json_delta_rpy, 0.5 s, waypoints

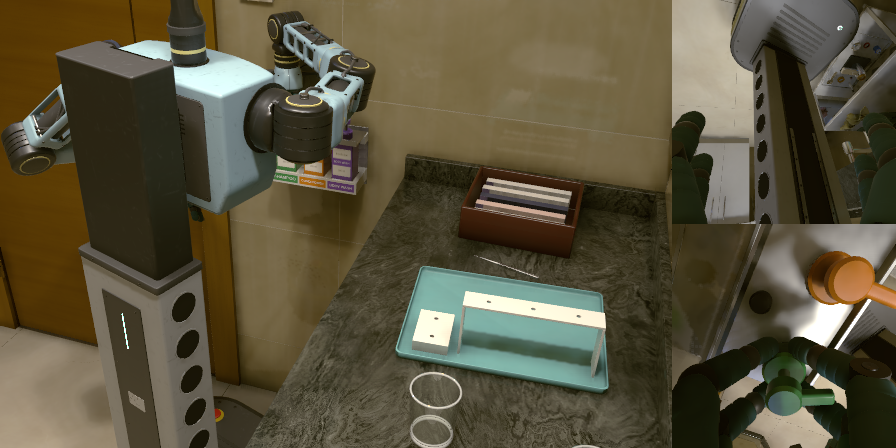R 465 129 950, 0 -1 -100, -71 -71 1, 6, tips 19 -11 129, 19 11 129, -19 11 129, -19 -10 130. L 155 229 784, -41 -39 -83, 54 -83 13, 112, tips 19 66 131, 19 -66 131, -19 -66 131, -19 66 131. Base. Camera -816 -959 1644, 69 51 -51, 60 -80 1

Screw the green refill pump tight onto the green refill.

{"right": {"position": {"x": 0.5, "y": 0.2, "z": -1.8}, "rotation": {"roll": 0.1, "pitch": -0.2, "yaw": -56.0}, "grip": 0.00, "thumb": {"thumb_x": -0.8, "thumb_y": 7.8, "thumb_z": -3.1}, "index": {"index_x": 1.0, "index_y": -14.6, "index_z": -7.1}, "middle": {"middle_x": 1.0, "middle_y": -14.4, "middle_z": -6.0}, "ring": {"ring_x": 1.0, "ring_y": 15.7, "ring_z": -7.1}}, "left": {"position": {"x": 0.3, "y": 0.2, "z": -0.1}}, "base": {"forward": 0.0, "left": 0.1, "turn_left": 0.0}}
